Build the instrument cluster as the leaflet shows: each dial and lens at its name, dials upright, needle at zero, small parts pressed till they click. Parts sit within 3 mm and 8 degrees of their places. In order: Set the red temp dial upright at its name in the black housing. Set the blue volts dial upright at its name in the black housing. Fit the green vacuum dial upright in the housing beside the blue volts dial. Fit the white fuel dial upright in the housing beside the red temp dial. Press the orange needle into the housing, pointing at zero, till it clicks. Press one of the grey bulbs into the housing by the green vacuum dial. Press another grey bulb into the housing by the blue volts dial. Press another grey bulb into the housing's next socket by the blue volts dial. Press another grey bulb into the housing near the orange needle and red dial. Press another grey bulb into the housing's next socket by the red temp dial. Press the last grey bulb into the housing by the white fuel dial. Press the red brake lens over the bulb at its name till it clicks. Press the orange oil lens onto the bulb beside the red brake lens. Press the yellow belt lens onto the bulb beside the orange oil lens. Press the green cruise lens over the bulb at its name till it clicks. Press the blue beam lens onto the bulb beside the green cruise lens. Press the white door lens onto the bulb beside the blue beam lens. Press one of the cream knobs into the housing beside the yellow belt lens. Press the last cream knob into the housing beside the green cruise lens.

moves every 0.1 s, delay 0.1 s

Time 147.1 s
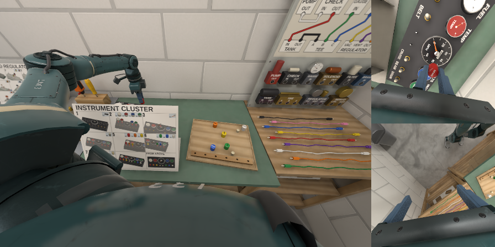C547 R638536230500600500415500552110e607499165 L435612400501600501487499599023e414538330 E531547

L445503495
L446504493500501501500
L446504491500501501500
L446506489500502500500
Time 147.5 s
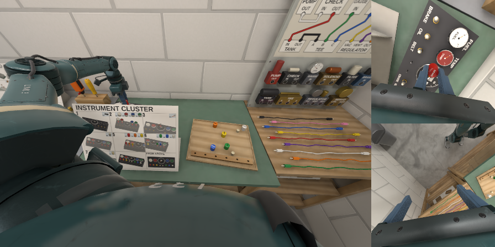C547 R638536230500600500415500552110e607499165 L411613397501600501489499599023e407540325 E531547

L451507488
L456509487500501501500
L466511488
L476512491
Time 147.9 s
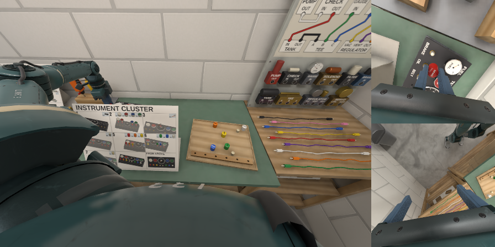C547 R638536230500600500415500552110e607499165 L391617392501600501491499600023e402541321 E531547

L488508496500501500500
hold
hold
hold
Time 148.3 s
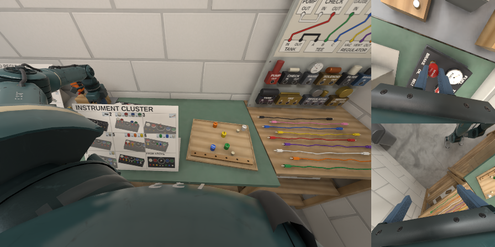C547 R638536230500600500415500552110e607499165 L387619391501600501492499600023e401543320 E531547

hold
hold
L500500499
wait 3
L500504500
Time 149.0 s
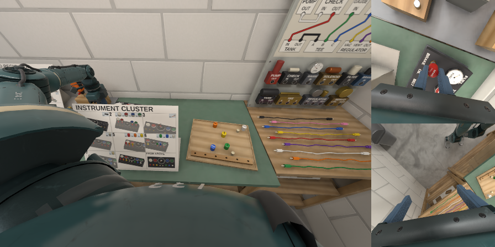C547 R638536230500600500415500552110e607499165 L387619390501600501492499600023e400542320 E531547

L500508500
L500513500
L500515501e507504506
L500514500e507503507
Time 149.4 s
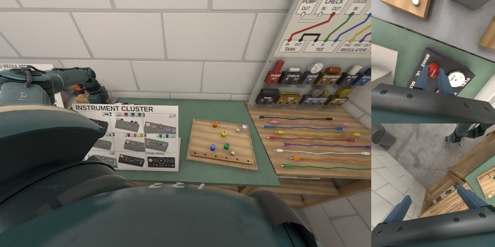C547 R638536230500600500415500552110e607499165 L387623390501600501492500600023e402544320 E531547

L500510501
L499506499
L500502500
hold
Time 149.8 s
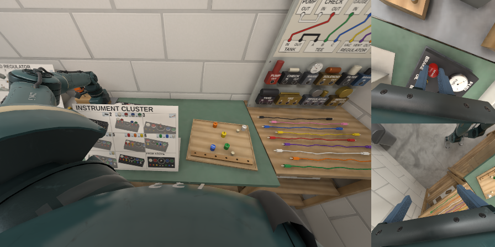C547 R638536230500600500415500552110e607499165 L387627390501600501492499600023e404545322 E531547

hold
L500506500
L500510500
L500513500
L500515500
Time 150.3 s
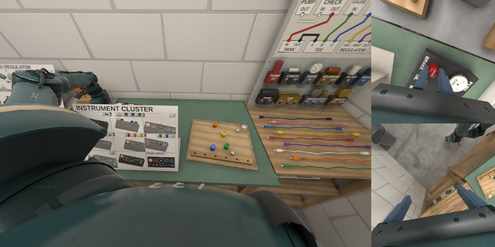C547 R638536230500600500415499552110e606499166 L386627391502600501492499600023e404546323 E531547

L500516499
hold
L500511499
L500506499
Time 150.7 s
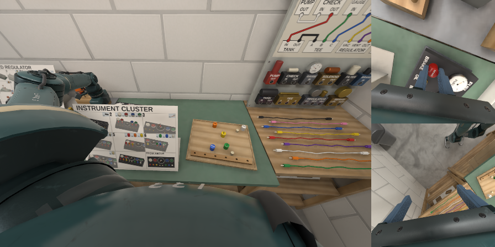C547 R638536230500600501415499552110e606499166 L386628392501600502491498600023e404546324 E531547

L500502499
L500499499
hold
hold
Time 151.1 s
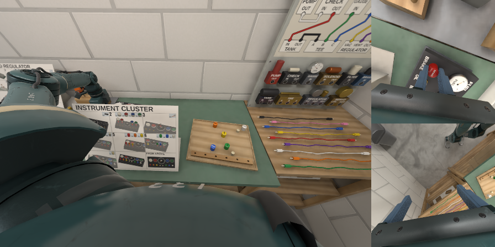C547 R638535230500600500415500552110e607499165 L387627390501600501492499600023e403545322 E531547

hold
L500499500499500500510
L500499499499500500509
hold
hold
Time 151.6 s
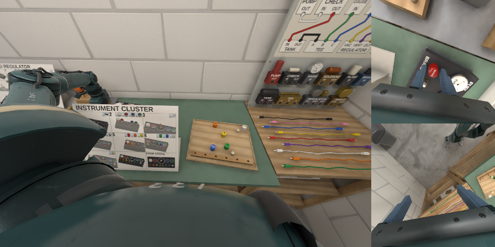C547 R638536230500600500415500552110e607499165 L387627390502600501492500600032e404545322 E531547

L500493501
L500481501
L508476499
L522482498
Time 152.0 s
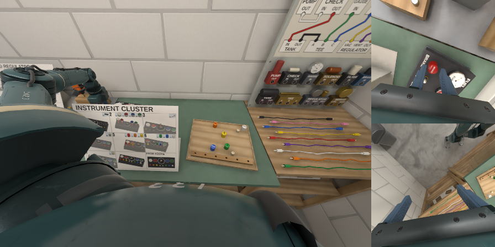C547 R638536230500600500415500552110e607499165 L387622390501600500492500600032e402544321 E531547

L537489497500500500505
L548494496
L553496495
L554497495
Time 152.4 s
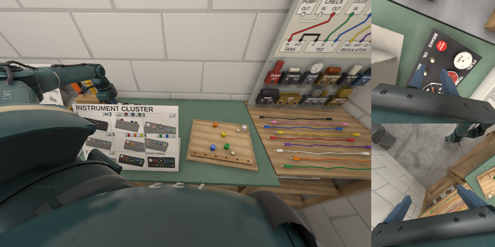C547 R638536230500600500415500552110e607499165 L403617389501600501492499600037e398540317 E531547

L555498495
L554498496e508497510
L554499496e512496512
L554499495e514497513
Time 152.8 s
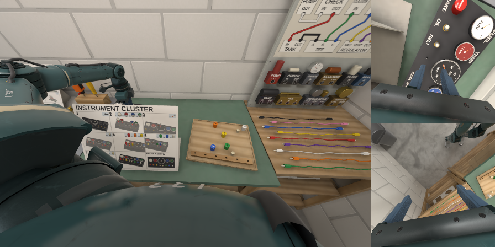C547 R638536230500600500415500552110e607499165 L427616387500600501492499600037e400539319 E531547

L554500494e516499514
L554500495e519499516
L554500495e522499516
L554501495e525499517
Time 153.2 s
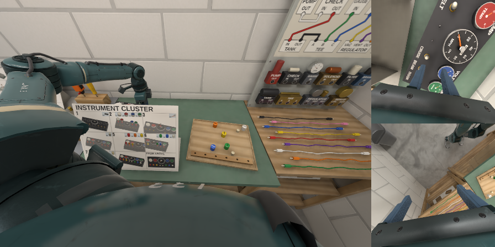C547 R638535230500600500415500552110e607499165 L450615385500600501492499600037e407538325 E531547

L554502495e528500518
L554502495e531500517
L555501495500501499500e533501517
L555501495e535502515
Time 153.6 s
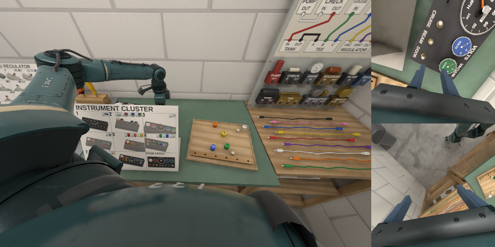C547 R638536230500600500415500552110e607499165 L473616383500600501492500600037e419538333 E531547

L554502496e539502515
L554503496
L554504495
L553504495
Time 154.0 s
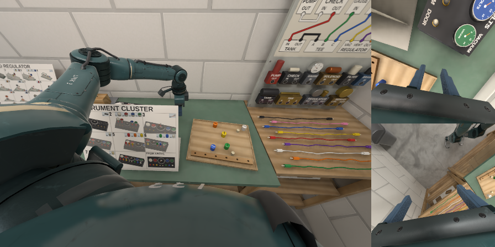C547 R638535230500600500415500552110e607499165 L496617381501600500493500600037e435539339 E531547

L554505495
L554506495e548507502
L553508495e551508499
L553509496e554510495
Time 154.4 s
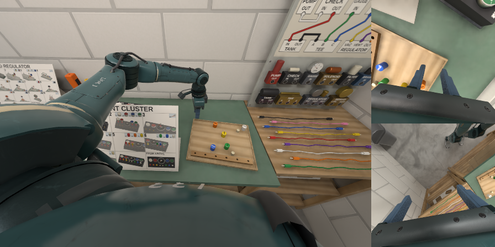C547 R638535230500600500415500552110e607499165 L519619379501600500493500600037e454542341 E531547

L550512496e552514490
L546515496e550515485
L536518496
L525519498
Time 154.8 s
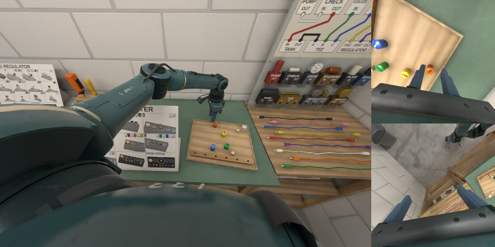C547 R638536230500600500415500552110e607499165 L539625377501600500493500600037e477548337 E531547

L513516499
L505508500
hold
hold
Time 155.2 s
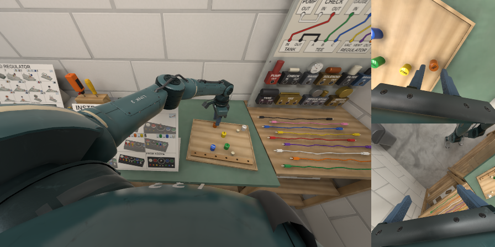C547 R638536230500600500415500552110e607499165 L545631376501600500493500600037e487553332 E531547

hold
hold
hold
L499500501
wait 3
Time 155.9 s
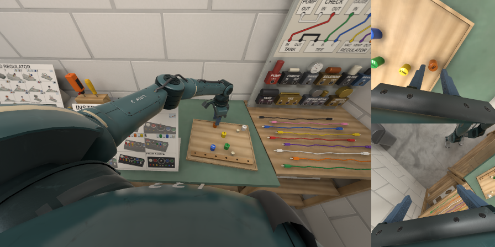C547 R638536230500600500415500552110e607499165 L544630377501600500493500600037e487553332 E531547

L500508499
L500515499
L500516499
L500512500
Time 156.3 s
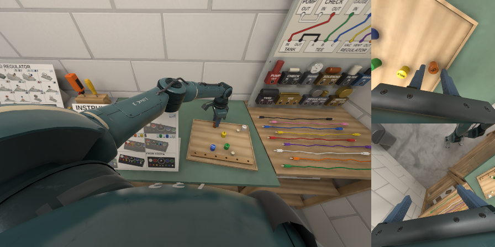C547 R638536230500600500415500552110e607499165 L544634376501600500493500600037e488555331 E531547

L500506500
L500503500
hold
L500500500500500500463
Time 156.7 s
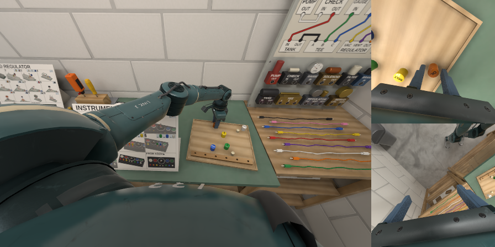C547 R638536230500600500415500552110e607499165 L544637376501600500493500600037e490558330 E531547

hold
hold
hold
hold
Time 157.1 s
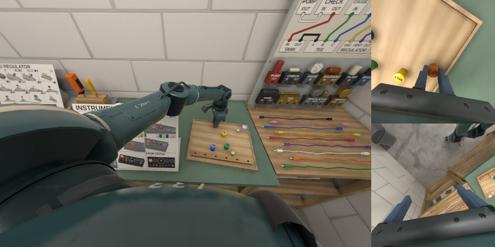C547 R638536230500600500415500552110e607499165 L544637376501600500493500600024e490558330 E531547

hold
L500493500
L500481500
L497472503
L492469507500499500500
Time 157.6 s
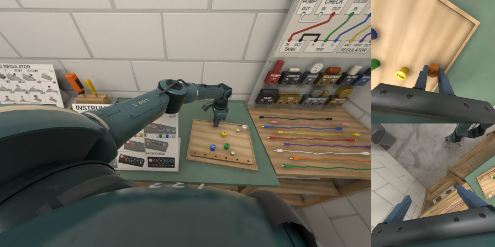C547 R638536230500600500415500552110e607499165 L544633376501600500493500600023e488555331 E531547

L481470513500497500500
L469473520499496500500e474481514
L460478525499496500500
L455482525500496500500
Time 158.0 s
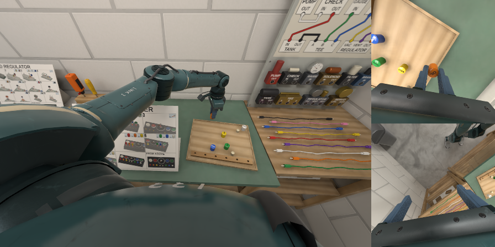C547 R638536230500600500415500552110e607499165 L537621382501600500489500599023e478547337 E531547

L454487523500496500500
L452489522500496500500
L450491520500497501500e466491504
L449493518500497501500e467493503
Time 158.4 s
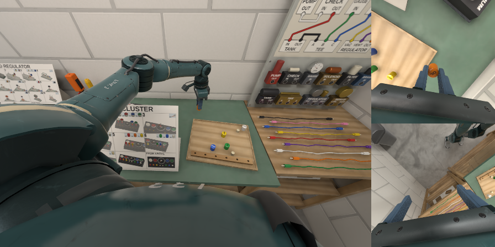C547 R638535230500600500415500552110e607499165 L517614392501600500483500599023e463543341 E531547

L449494516500496500500e467494502
L448495514500496500500
L447496512500496500500
L447497509500496500500
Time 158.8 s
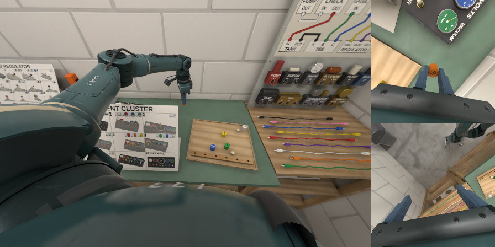C547 R638535230500600500415500552110e607499165 L495611399501600501478500598023e449540341 E531547

L447498508500496500500
L447498506500496500500
L446499504500496501500e469496491
L446500502500496501500e471494491
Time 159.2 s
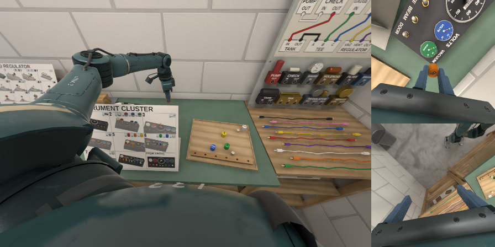C547 R638535230500600500415500552110e607499165 L473610402501600501473500596023e434540339 E531547

L447500500500496500500
L447500498500496500500
L446501495499496500500
L447502493499496500500
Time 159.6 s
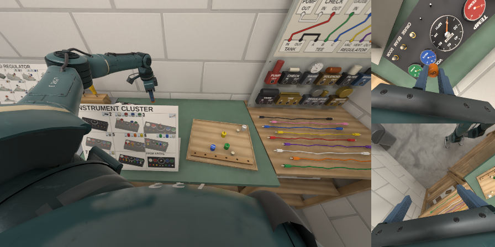C547 R638536230500600500415500552110e607499165 L449610402501600501467500594023e421539334 E531547

L447502491500496500500
L447503489501496501500
L447505487500497501500
L449506485500497500500
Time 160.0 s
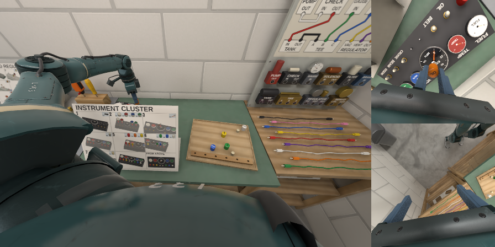C547 R638536230500600500415500552110e607499165 L427612398501600501461500592023e409539327 E531547

L451507484500496500500
L456508483500496500500
L464511485500497500500
L473514488500498500500
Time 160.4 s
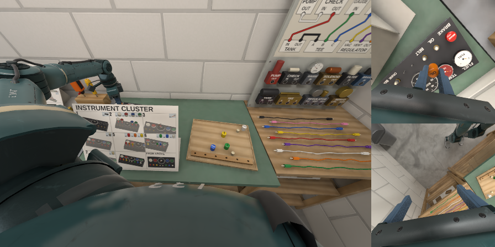C547 R638536230500600500415500552110e607499165 L406615392501600501457500590023e400540319 E531547

L484512492
L493506496500499500500
hold
hold
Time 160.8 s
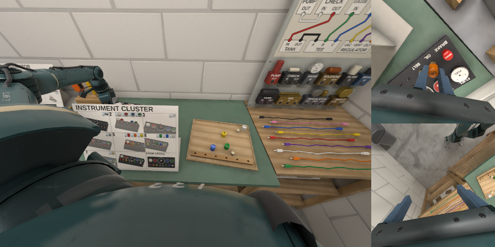C547 R638536230500600500415500552110e607499165 L398619388501600501455500589023e397541316 E531547

hold
L500503500
L500507500
L500513500
L501516500
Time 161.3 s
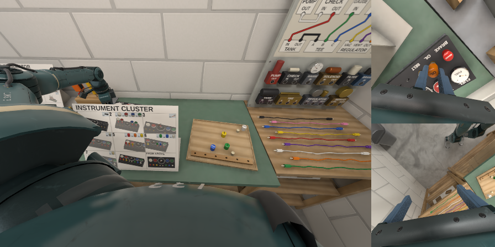C547 R638536230500600500415500552110e607499165 L398621388501600501455500589023e397541317 E531547

L500514500
L499511500
L500506500
hold
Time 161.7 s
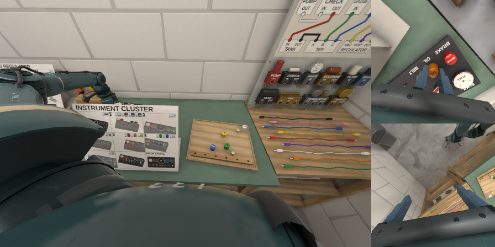C547 R638536230500600500415500552110e607499165 L398626388501600501454500589023e399543318 E531547

hold
L500506500
L500510500
L500513500e505501505
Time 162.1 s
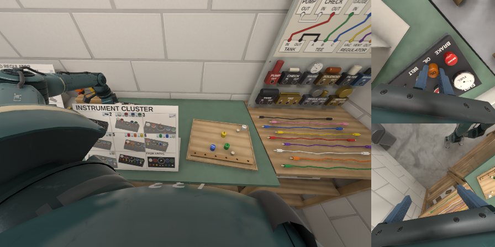C547 R638536230500600500415500552110e607499165 L398627389501600501454499589023e399543319 E531547

L500514500
L500516500
hold
L500511500
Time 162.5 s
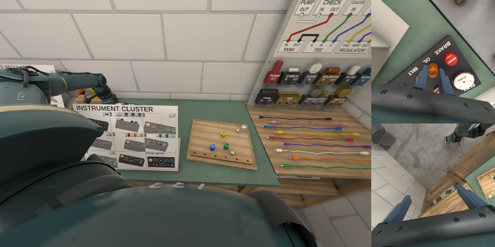C547 R638536230500600501415499552110e606499166 L398627389501600502454499589023e400543321 E531547

L500506500
L500501500
L500498500
hold
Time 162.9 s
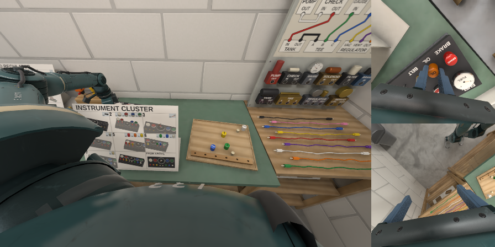C547 R638536230500600500415500552110e607499165 L398627388501600501454500589023e400542319 E531547

L500497500
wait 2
L500497500499500500510
L500497500499500500508
hold
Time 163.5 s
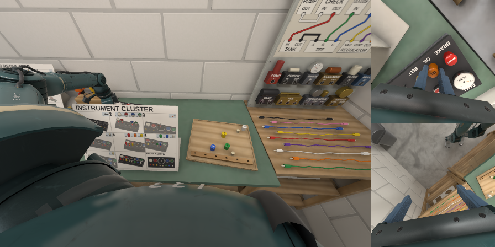C547 R638535230500600500415500552110e607499165 L398627388502600501454500589029e399542318 E531547

hold
L500494500
L500482500
L508477498500504500500
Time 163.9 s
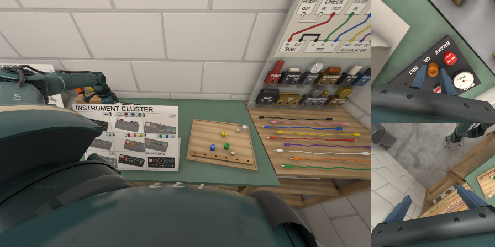C547 R638536230500600500415500552110e607499165 L398625388501600500455500589031e399542318 E531547

L522482495500511500500
L536489493500518500505
L547493492500522500500
L552496490500524500500
